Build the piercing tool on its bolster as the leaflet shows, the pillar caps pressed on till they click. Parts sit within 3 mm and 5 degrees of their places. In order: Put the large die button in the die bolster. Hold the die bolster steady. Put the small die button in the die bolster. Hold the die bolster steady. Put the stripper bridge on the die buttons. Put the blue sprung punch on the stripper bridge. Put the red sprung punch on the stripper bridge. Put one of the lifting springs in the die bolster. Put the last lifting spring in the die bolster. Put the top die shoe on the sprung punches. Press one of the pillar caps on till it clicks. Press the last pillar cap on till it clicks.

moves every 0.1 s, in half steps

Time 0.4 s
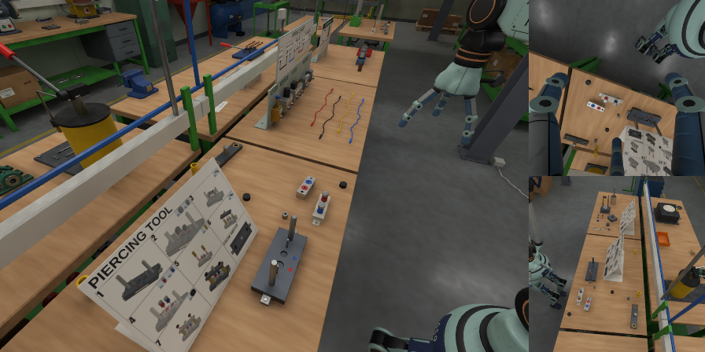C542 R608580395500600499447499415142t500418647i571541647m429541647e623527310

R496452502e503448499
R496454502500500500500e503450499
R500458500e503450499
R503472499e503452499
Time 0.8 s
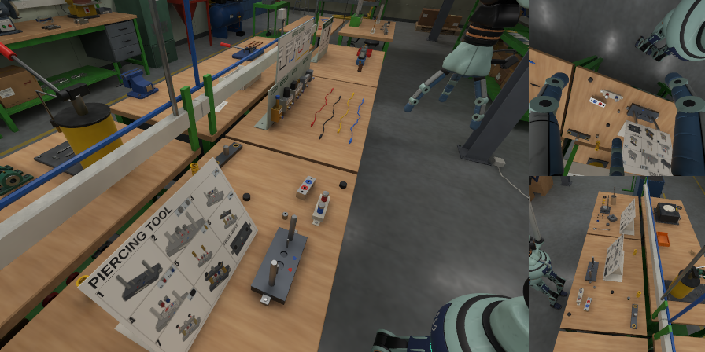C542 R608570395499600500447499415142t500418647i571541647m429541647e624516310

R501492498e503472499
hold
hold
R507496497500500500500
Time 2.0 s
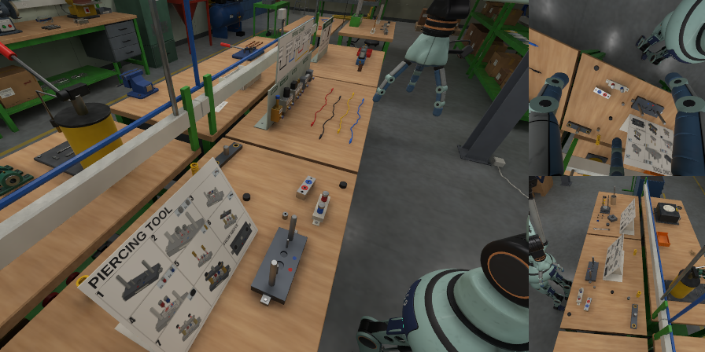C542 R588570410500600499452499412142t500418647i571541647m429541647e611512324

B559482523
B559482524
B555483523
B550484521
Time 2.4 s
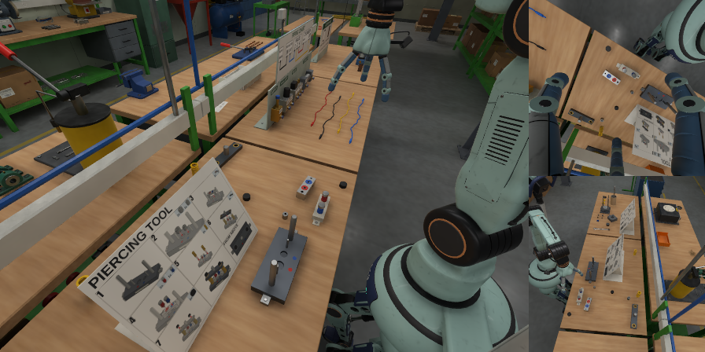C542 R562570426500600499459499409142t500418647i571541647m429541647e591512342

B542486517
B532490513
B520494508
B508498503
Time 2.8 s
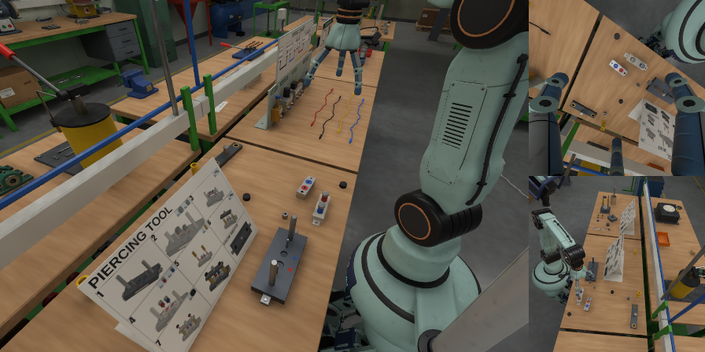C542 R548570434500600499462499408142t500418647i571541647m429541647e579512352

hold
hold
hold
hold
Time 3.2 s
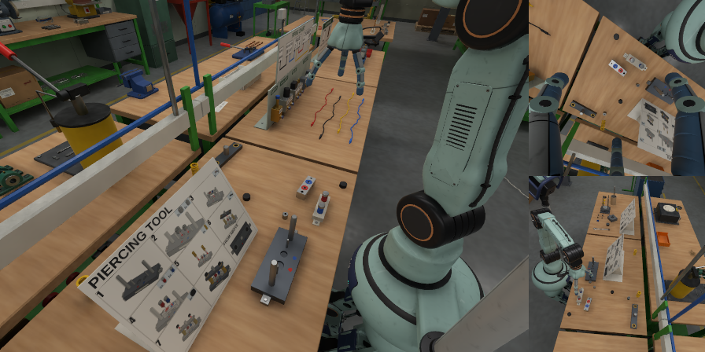C542 R550570433500600499462499408142t500418647i571541647m429541647e579512352

hold
hold
hold
R486508501t500503501i496498501m504498501
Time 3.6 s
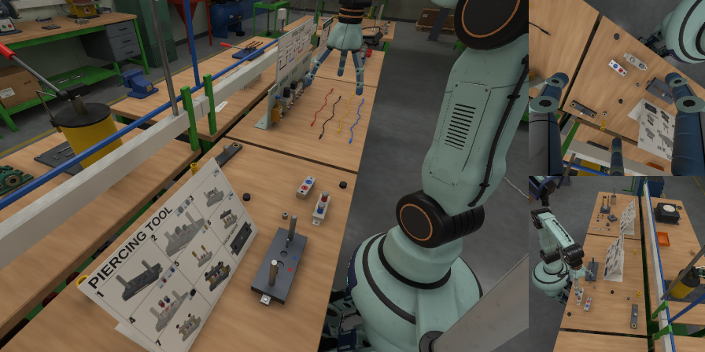C542 R549570433500600499462499408142t500418647i571541647m429541647e579512352

R469520504500498500500t500510503i487493504m513493504
R454538506500496500500t500504500i496498500m504498500
R442554507500496500500t500504501i495497502m505497502
R437560507500496500500t500515503i480488503m520488503
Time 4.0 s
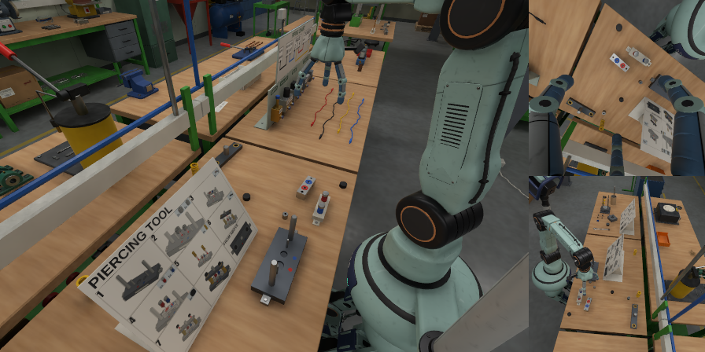C542 R539579435501600499464499407129t500426649i562536649m438536649e576513356

R435560508501494501500t500501499i501500498m499500498
R437560507t500498497i506503496m494503496
R437562507500496503500t500496497i508505496m492505496
R437562507500494503500t500503499i501501498m499501498
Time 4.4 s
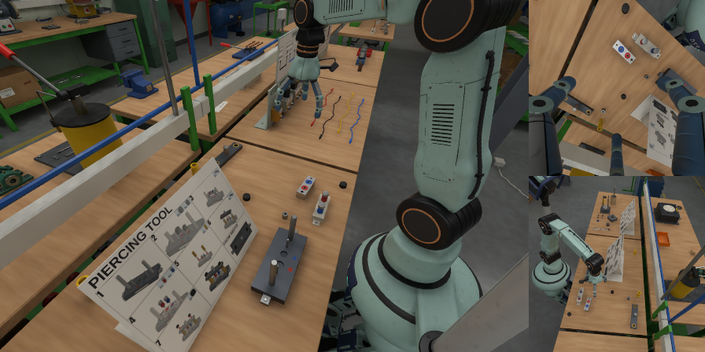C542 R525593436500600499468499405126t500429647i561535647m439535647e570516363

R437560507t500507499i493496499m507496499
R438558505501496501500t500507500i497498500m503498500
R438560505501494501500t500509500i496498500m504498500
R437560507i496498500m504498500
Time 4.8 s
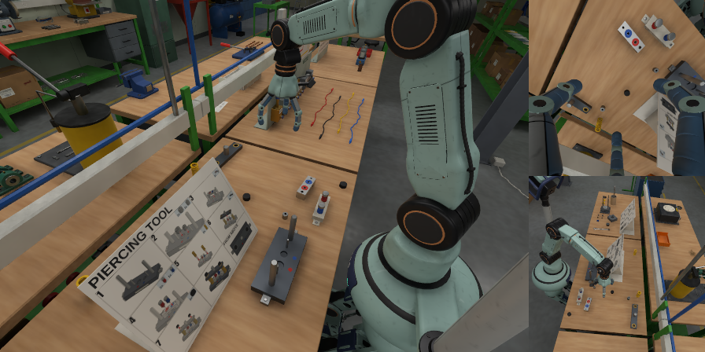C542 R511606437500600499471500404111t500439647i556532647m444532647e562520370

R437560507500496500500t500506500i491495500m509495500
R437562507500496500500t500505500i496498500m504498500
R438560508500496503500t500506500i496498500m504498500
R438558508500494503500t500505500i496498500m504498500
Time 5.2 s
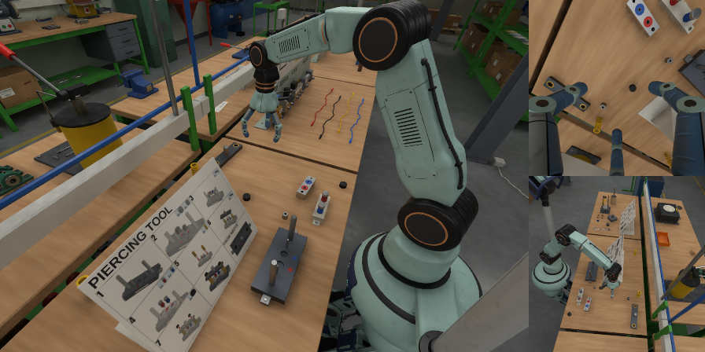C542 R497619439500600499474499403097t500446647i550529647m450529647e553528377

R438560505501494501500t500506500i491495500m509495500
R437562507501496501500t500505500i496497500m504497500
R437562507501496501500t500506500i496497500m504497500
R437560507501496501500i496497500m504497500
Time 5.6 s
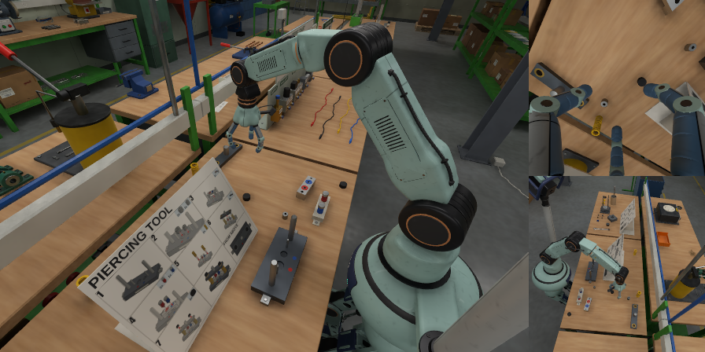C542 R483633440501600500478500402083t500453647i544525647m456525647e542538383

R438560505501496501500t500504500i491495500m509495500
R438560505500496503500t500505500i496498500m504498500
R438560508500496503500t500505500i496498500m504498500
R438560508501494501500t500505500i495497500m505497500
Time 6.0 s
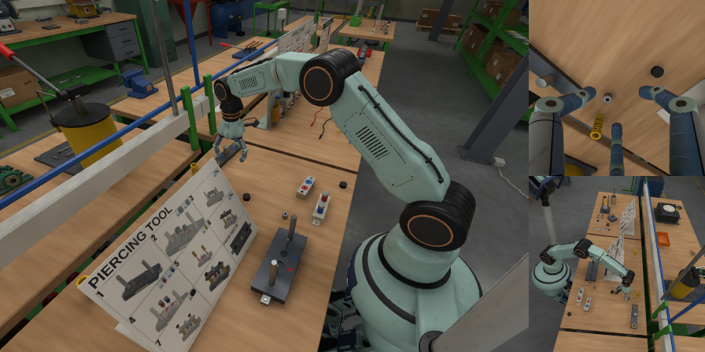C542 R469646442500600500481500402069t500458647i537522647m463522647e532551388

R437560507t500506500
R435562505501496501500t500506500i495497500m505497500
R442558507501496501500t500506500i495497500m505497500
R455554505501496501500t500504500i495497500m505497500
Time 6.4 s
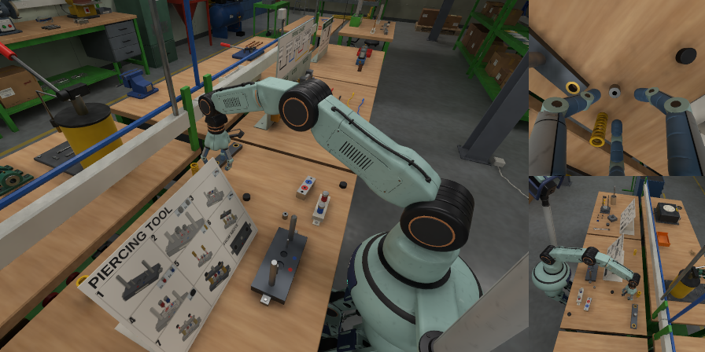C542 R456659443501600500485500401055t500466647i531518647m469518647e522569392

R472544504t500506498i493496498m507496498
R487526502t500514495i483491494m517491494
R496508502t500499500i499500500m501500500
R500500500499500501500t500495502i505503502m496503502
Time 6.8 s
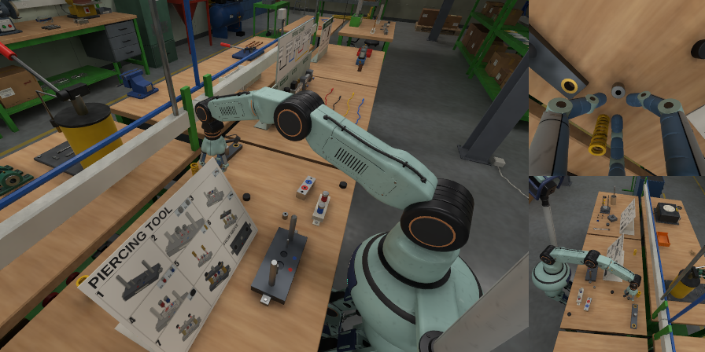C542 R453664443500600500485500401038t500472645i522513645m478513645e520577392

R500500500i508504503m492504503
hold
hold
R501512499
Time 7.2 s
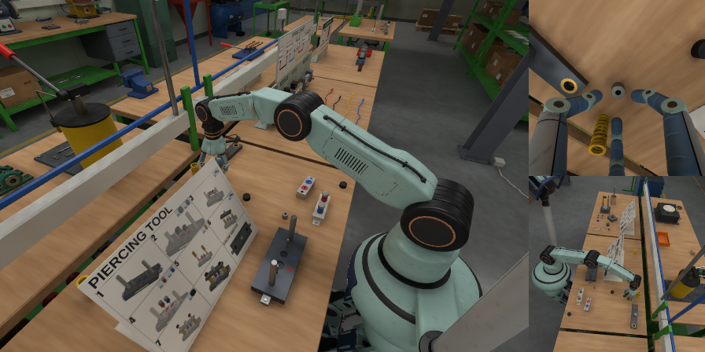C542 R453664443500600500485500401048t500468647i528516647m472516647e520577393

R504526498t500501500i498499500m502499500
R504536498t500505499i494496498m506496498
R504536498t500503500i498499500m502499500
R503534500t500507498i491495497m509495497
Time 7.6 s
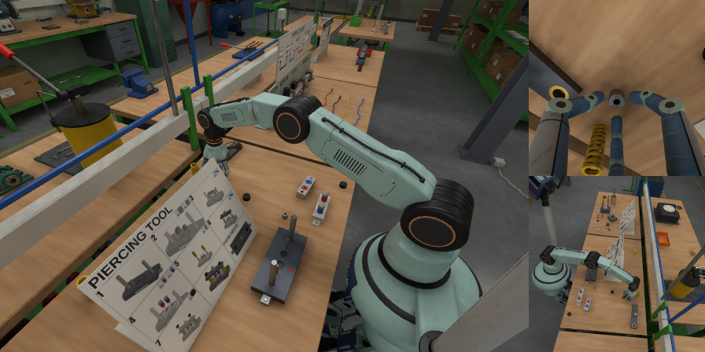C542 R454672443500600500485500401041t500471646i524514646m476514646e519579393

R500526500t500500501i501501501m499501501
R500516500t500498501
R500506500t500497501
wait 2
Rt500506500i496497500m504497500
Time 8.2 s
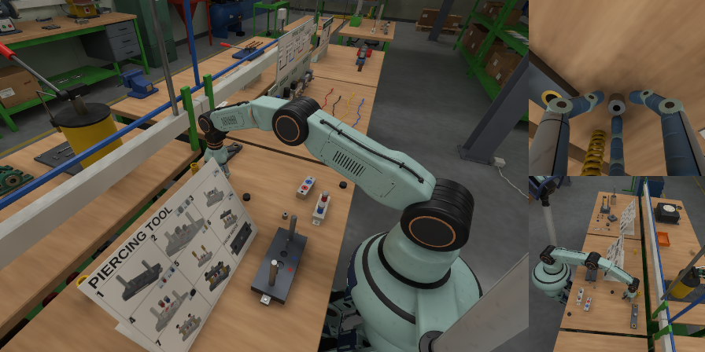C542 R454675443500600500485500401042t500471647i525515647m475515647e519581394

hold
Rt500506500i495497500m505497500
Rt500506500i495498500m505498500
Rt500505500i495498500m505498500
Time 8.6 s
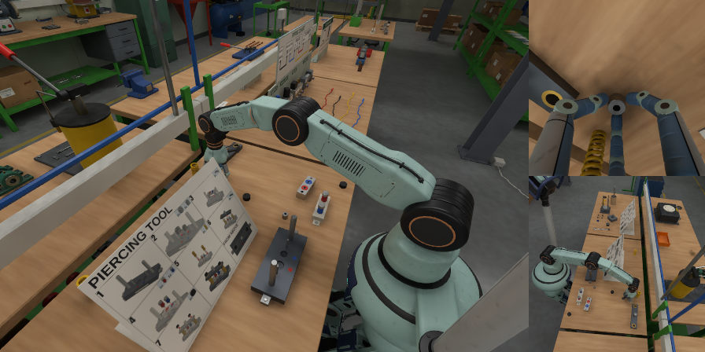C542 R454675443500600500485500401029t500478647i520511647m480511647e519581394

Rt500505500i495497500m505497500
Rt500506500i495497500m505497500
Rt500503498i497498498m503498498
R500502500t500508496i490494495m509494495
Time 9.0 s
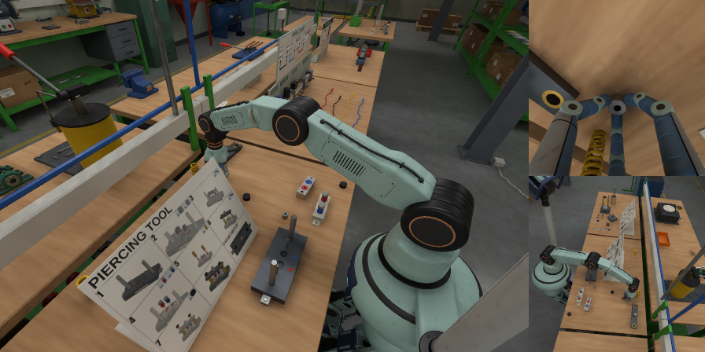C542 R454675443500600500485500401023t500482647i517510647m483510647e519581393

Rt500512493i485491491m515491491
Rt500513494i484490491m517490491
Rm516491491
hold
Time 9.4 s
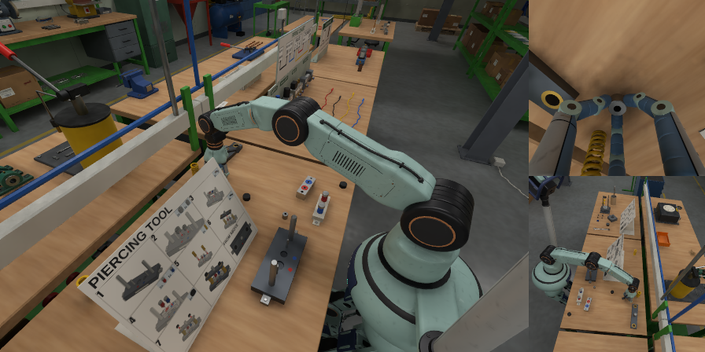C542 R454675443500600500485500401021t500483646i516509646m484510646e519581394

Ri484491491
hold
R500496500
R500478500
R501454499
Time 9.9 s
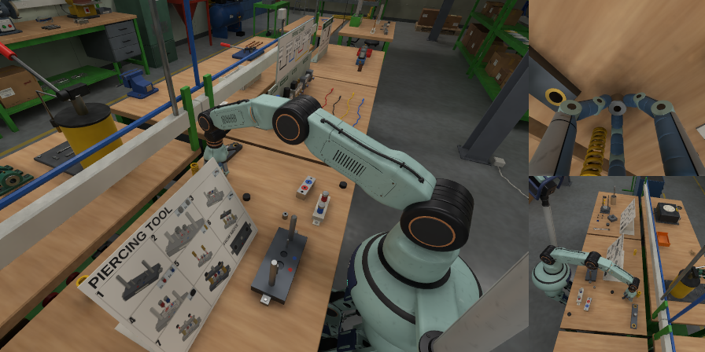C542 R454672443500600500485500401021t500483646i516510646m484510646e519580393

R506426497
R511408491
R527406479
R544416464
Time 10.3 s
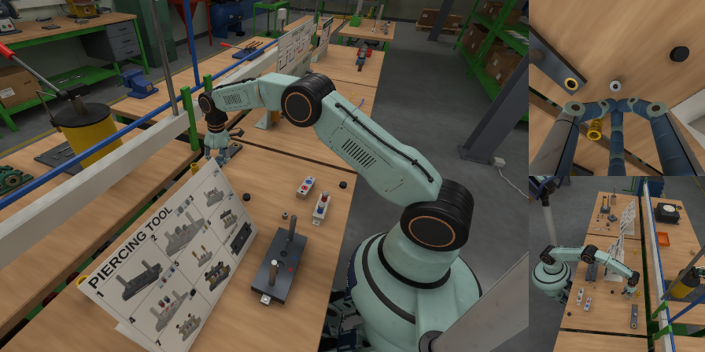C542 R459653440499600500485500401000t500492642i506503641m494503641e523565390

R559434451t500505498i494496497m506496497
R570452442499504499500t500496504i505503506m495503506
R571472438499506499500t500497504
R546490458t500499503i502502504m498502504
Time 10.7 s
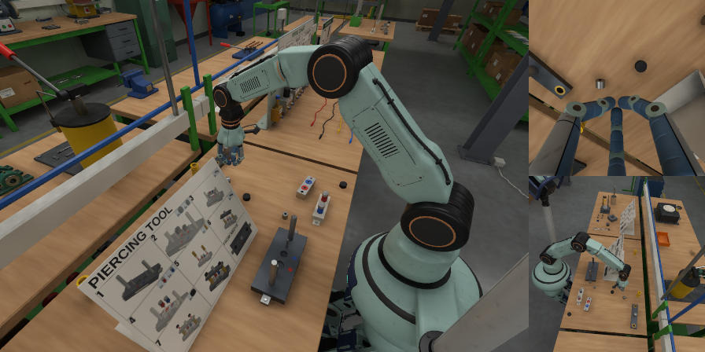C542 R473644428499600500482500402007t500489646i510506646m490506646e534543381

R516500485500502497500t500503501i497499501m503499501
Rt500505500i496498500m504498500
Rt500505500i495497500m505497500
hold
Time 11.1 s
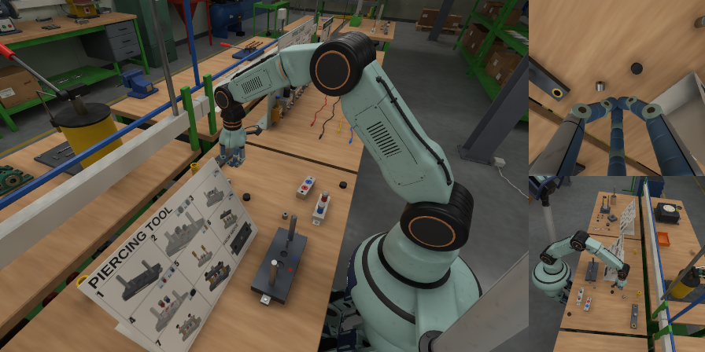C542 R474644427500600500482500402000t500493647i507504648m493504648e535541380

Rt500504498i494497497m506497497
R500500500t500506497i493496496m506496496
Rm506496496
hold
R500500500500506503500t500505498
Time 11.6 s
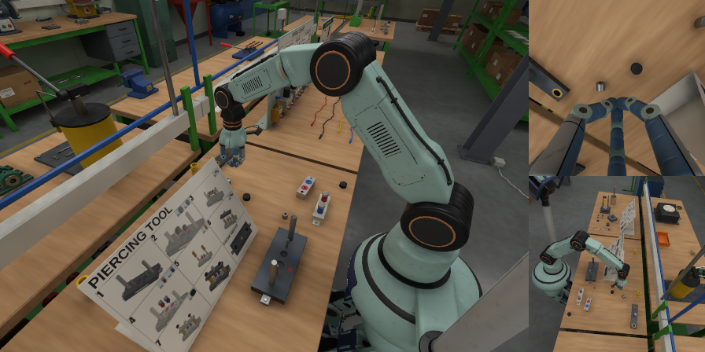C542 R474644427500600500482500402000t500493647i506504647m493504647e535542380

R501502501499516504500
R502506504496528507500i495497497m505497497
R500508506495544512500t500502498i497498498m503498498
R500508506492554514500t500497499i501500499m499500499
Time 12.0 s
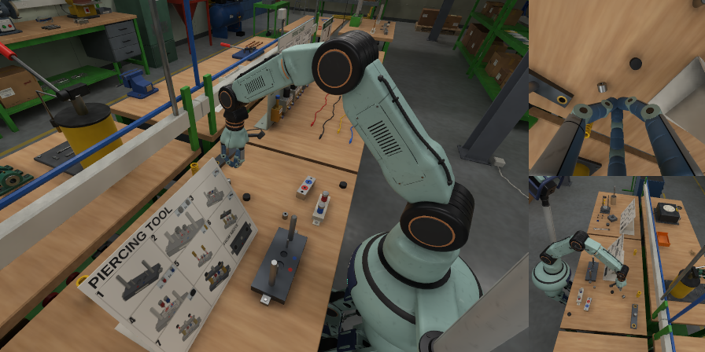C542 R473645428495600499461497408000t500493647i507504647m493504647e536541380

R503508506491556513500t500496499i503501499m497501499
R503510506489556515500t500496500i503502500m497502500
R500510506488554513500i503502500
R500510506485554513500t500497500i503502500m497502500
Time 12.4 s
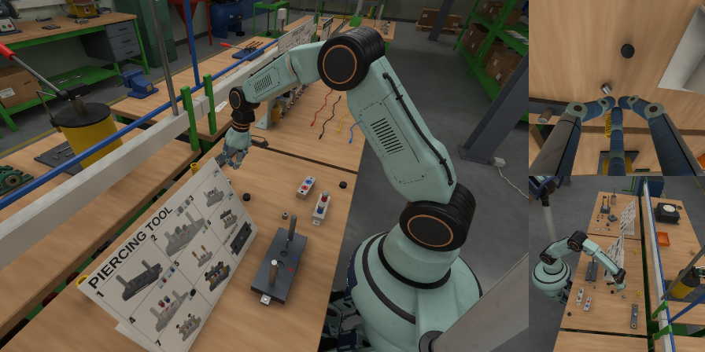C542 R473647429483598495428485433007t500488647i510506647m490506647e539540382

R502512507484554512500i502501500m498501500
R502510507484554512500t500498500i502501500m498501500
R503510506481554512500
R503510506479554511500t500498500i502501500m498501500
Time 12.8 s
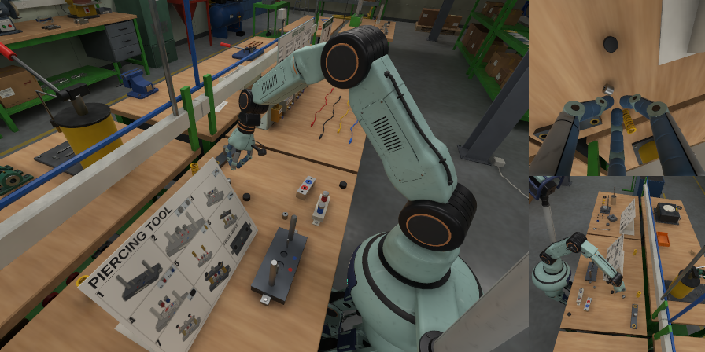C542 R473649430472596492409471471012t500486647i512507647m488507647e541539384

R502510504478552509500
R500510506476552511500t500498500i502501500m498501500
R500510506476552511500
R502512507475550510500t500498500i502501500m498501500
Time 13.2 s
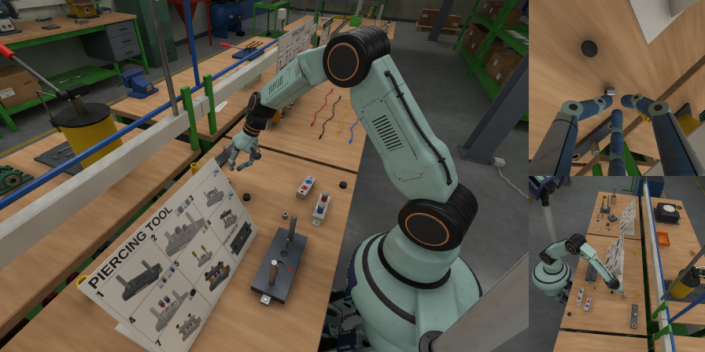C542 R473651431461592489408463514016t500484646i514508647m486508647e543540387

R502510507472550510500m498501500
R502510504469550510500t500497500i502501500m498501500
R502510504468548508500t500498500i502501500m498501500
R502512507468546508500t500498500i502501500m498501500
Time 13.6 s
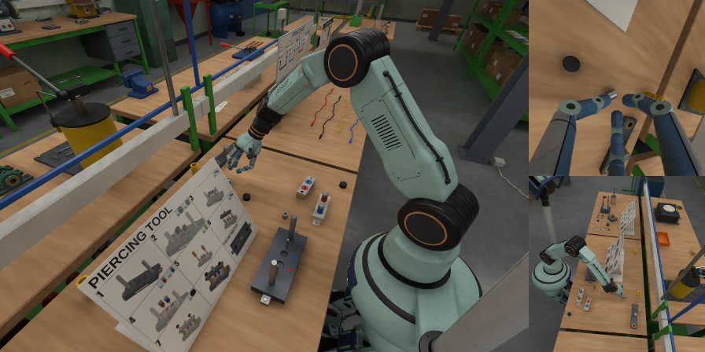C542 R473653432451586486424465555021t500481646i516509647m484509647e544541390

R502512507466546507500i502501500
R502510507465546506500t500498500i502501500m498501500
R502510504463544507500i502501500m498501500
R502512504463544507500t500497500i502501500m498501500
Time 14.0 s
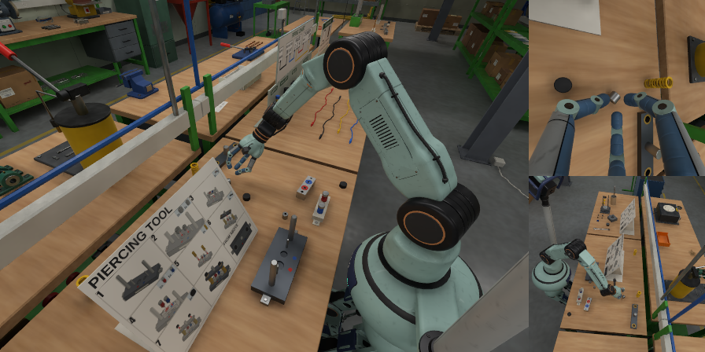C542 R473656433442579483450481584025t500479646i518510647m482510647e545544394

R500510506462544506500t500498500
R500510506461542504500t500498500i502501500m498501500
R500512506459540506500m498501500
R502512507458538505500t500498500i502501500m498501500
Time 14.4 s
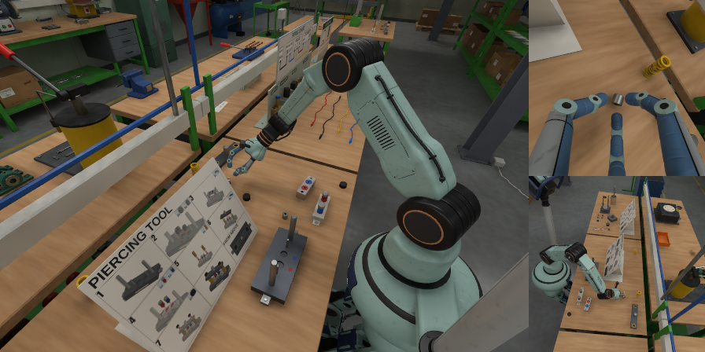C542 R473658435433572481480508598030t500477646i520511647m480511647e546548398

R503512506455538505500i502501500m498501500
R502512504455538505500t500498500i502502500m498501500
R500510506456536503500t500498500i502501500
R500510506455534505500t500498500i502501500m498501500
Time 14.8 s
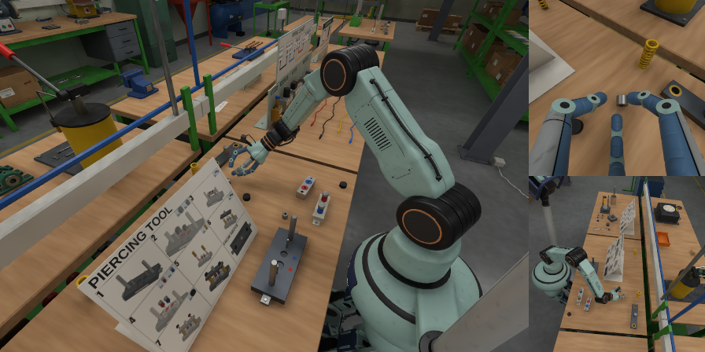C542 R473660436425563478507541591035t500474646i522513647m478513647e546552402

R500512506452534505500t500498500
R500512506452532502500t500498500i502501500m498502500
R500510506452530502500m498501500
R500510506451528503500t500498500i502501500m498501500
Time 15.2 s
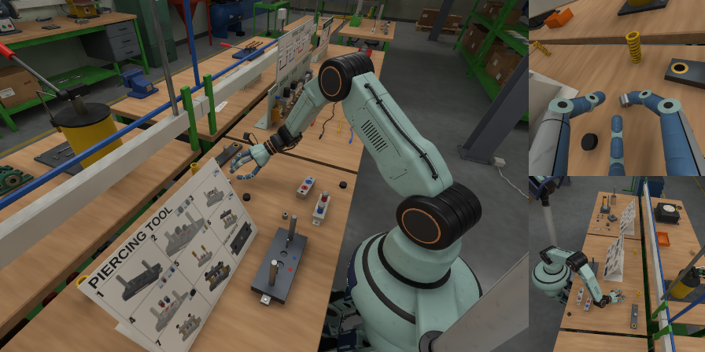C542 R473662437418553476527571566040t500472646i524514647m476514647e547558407

R502512504449526502500
R503512506449526502500t500498500i502501500m498501500
R500512506449526502500t500498500
R499514504455520502500
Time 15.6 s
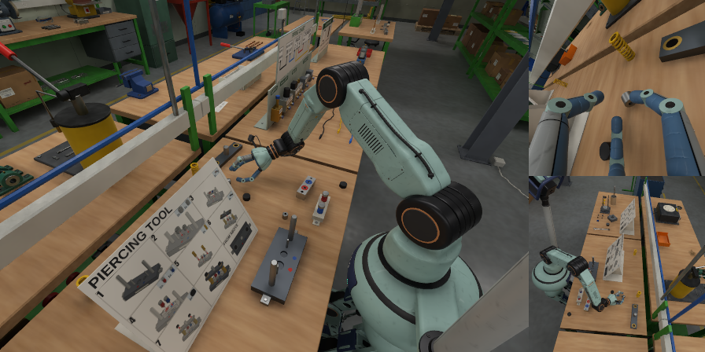C542 R473664438413542475535589528044t500470646i526515647m474515647e547564411

R500518503469514501500i501501500
R501518501483508501500
R500512500
R500506500
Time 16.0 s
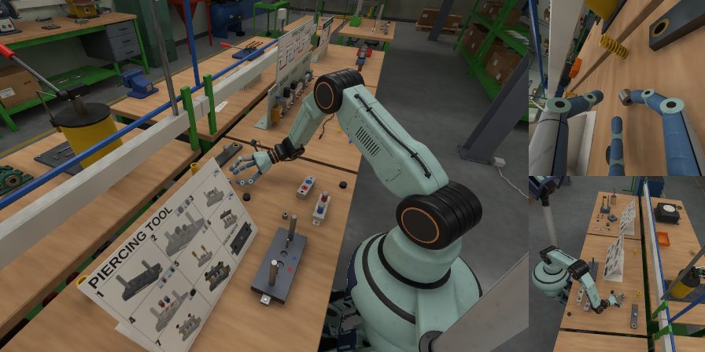C542 R473667438411538475536593510046t500469646i527516647m474515647e547569413

R500500500500500500500
hold
R500500500
hold
R496504499
R486508498
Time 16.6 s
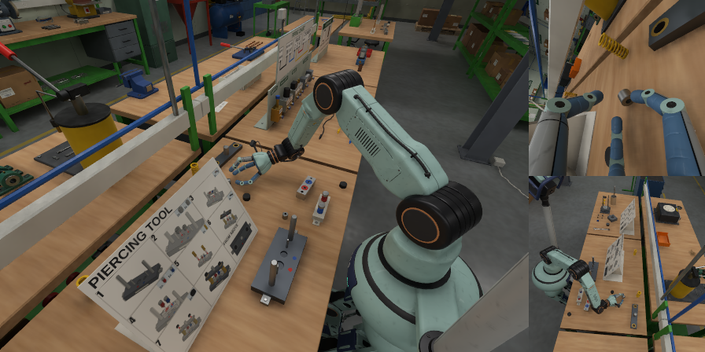C542 R472668438411538475536593510046t500469646i527516647m474515647e547569414

R477514495
R474518493
R474518493
R479514494
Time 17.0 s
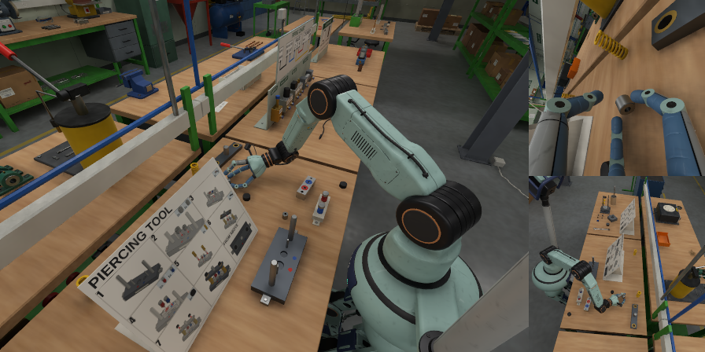C542 R467671437411538474536593510046t500469646i527516647m474515647e543573413

R486512495
R489510498
R490508499
hold
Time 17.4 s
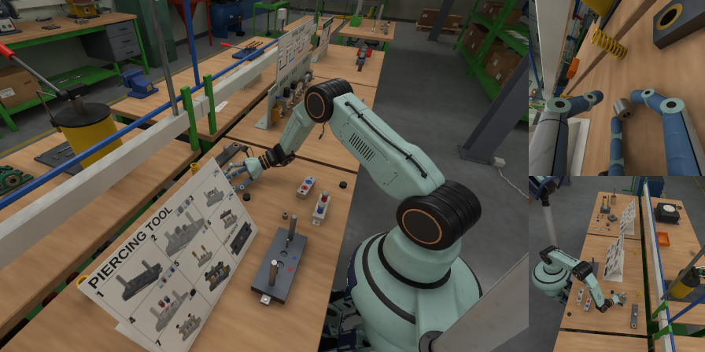C542 R464673436411538474536593510045t500469646i527515647m473514647e541575413

R499502499
R499502499m499502500
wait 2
Rt500510500i490495500m509496500
Rt500503499i496498499m503499499
Rt500505499i493496498m507497498
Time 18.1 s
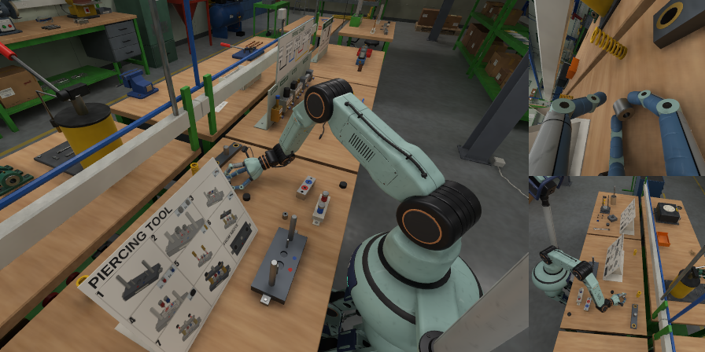C542 R464674436411538475536593510034t500475646i522513647m478512646e541575413

Rt500504499i494497498m506497498
Rt500502501i498499501m501500501
Rt500503501i502501501m497502501
Rt500499500i499500500m500501500
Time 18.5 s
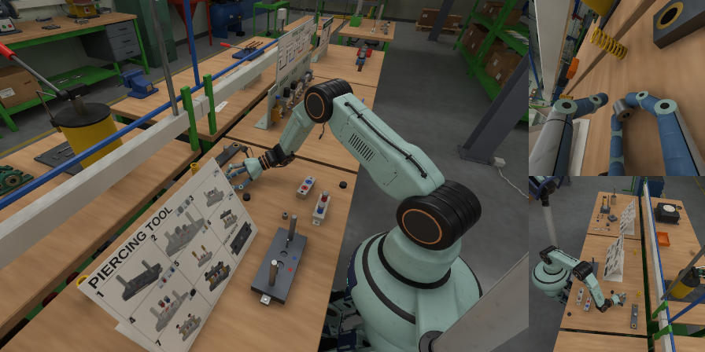C542 R464674436411538475536593510031t500477646i520511647m479512646e541575413

Rt500503499i495497498m505497499
Rt500503498i493496497m507496498
Rt500503499i494497498
hold
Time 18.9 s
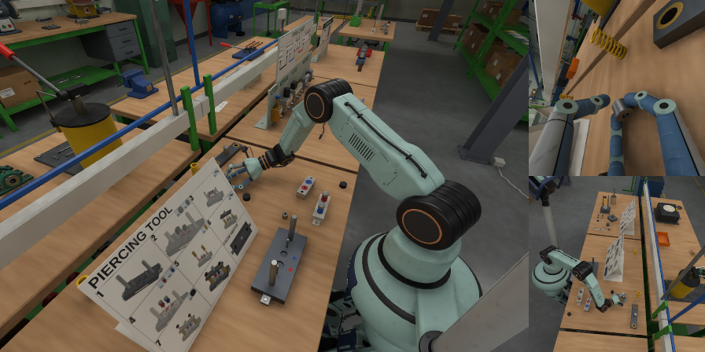C542 R464674436411538475536593510026t500480645i519510646m480510646e541575413

hold
hold
hold
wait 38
R499496499501500493500
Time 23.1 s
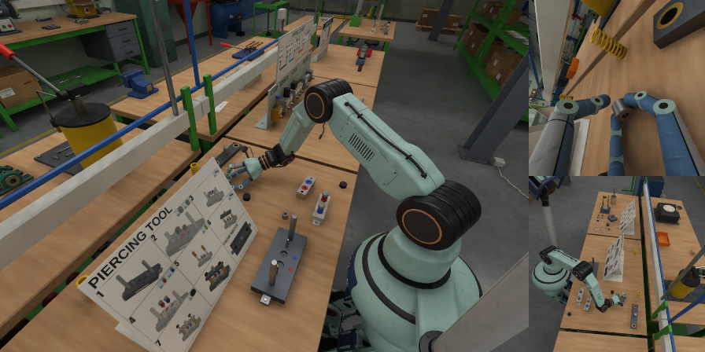C542 R464674436411538475537592510026t500481645i519509646m480510646e541575413

R497492500504500484500
R497490500506500481500
R497490500508500480500
R497492497506500479500
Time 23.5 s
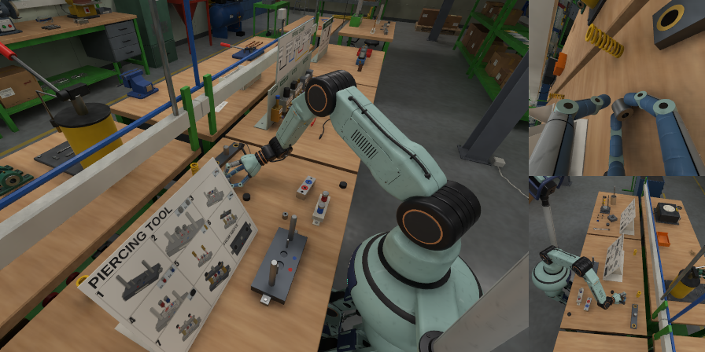C542 R464672436418552477549586515025t500481645i519509646m480510646e540569409

R496494499506500476500
R494494497506500473500
R494494497507500471500
R496494499509500470500
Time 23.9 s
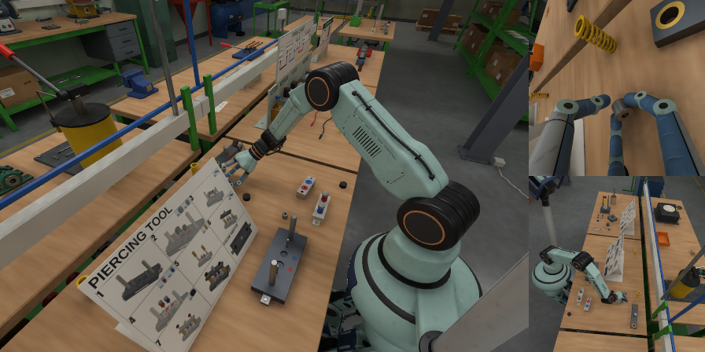C542 R463672436430568479566573518025t500481645i519509646m480510646e539562404

R496496499509500470500
R494496500509500470500
R493496499509500470500
R493496499509500470500
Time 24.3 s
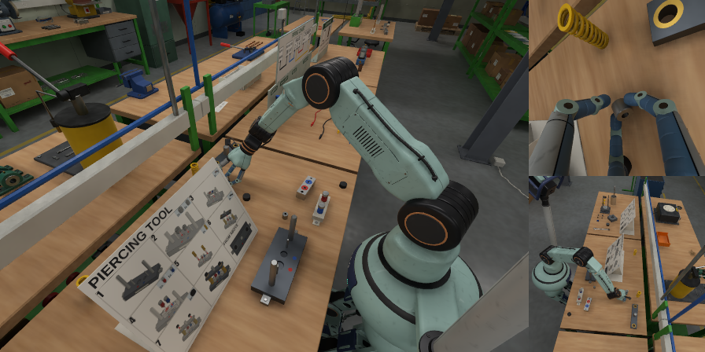C542 R462671436447583484580556523025t500481645i519509646m480510646e536558399

R494498497509500470500
R494500497510500468500
R494500497509500470500
R494500497509500470500
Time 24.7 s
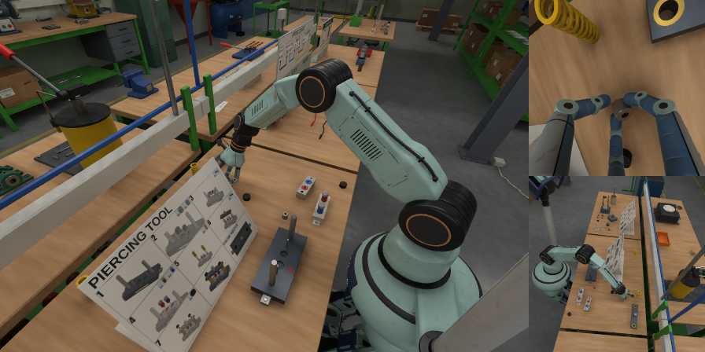C542 R462672435467594490590535526025t500481645i519509646m480510646e531558394

R496502499509500473500
R496504499509500473500
R496504499507500474500
R496502499508502477500
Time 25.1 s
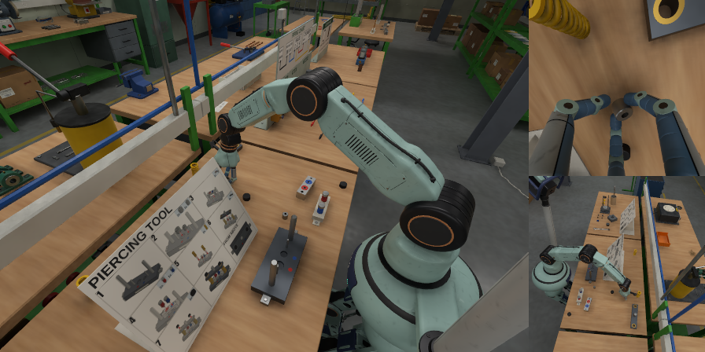C542 R461673435486599496595515528025t500481645i519509646m480510646e526562391

R496504499506502479500
R497506500505500480500
R499510499505498483500
R499508499504500490500
